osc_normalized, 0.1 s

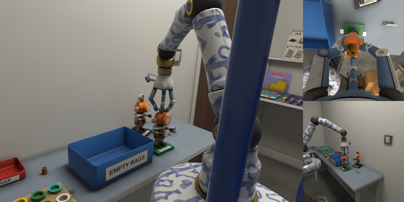R 521 -63 1002, 0 0 -100, -10 -99 0, 35, tips 0 -25 146, 22 12 146, -22 13 146. Base. Camera -282 422 1305, 85 -45 -28, -46 -89 6

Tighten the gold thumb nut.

[-0.005, -0.003, 0.004, -0.001, -0.003, 0.311, 0.52, 0.000, 0.000, 0.000, 0.000, 0.000, 0.000, 0.000, 0.000, 0.000, 0.000, 0.000, 0.000]
